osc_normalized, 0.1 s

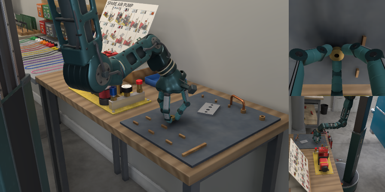R 304 277 19, 0 0 -100, -99 -16 0, 20, tips 0 -18 152, 16 9 152, -16 9 152. Base. Camera 253 -648 468, -3 93 -38, 100 2 -3

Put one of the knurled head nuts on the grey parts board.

[0.000, 0.000, -0.004, 0.000, 0.000, 0.000, 0.93, 0.000, 0.000, 0.000, 0.000, 0.000, 0.000, 0.000, 0.000, 0.000, 0.000, 0.000, 0.000]
